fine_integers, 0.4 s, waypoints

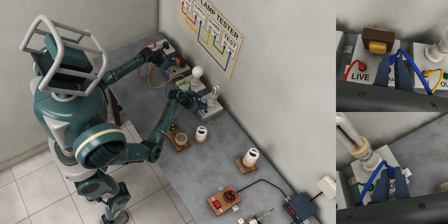R 633 -84 107, 71 -23 -66, -30 -95 1, 11. L 646 237 115, 75 -5 -66, -8 -100 -1, 11. Base. Camera -36 -734 1459, 31 44 -84, 86 -51 4
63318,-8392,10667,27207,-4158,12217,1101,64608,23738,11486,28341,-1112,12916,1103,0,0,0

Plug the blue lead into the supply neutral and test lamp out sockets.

64661,-8056,8740,27245,-4182,12212,0,64591,23725,9044,28351,-1119,12919,3,1,-11,-1
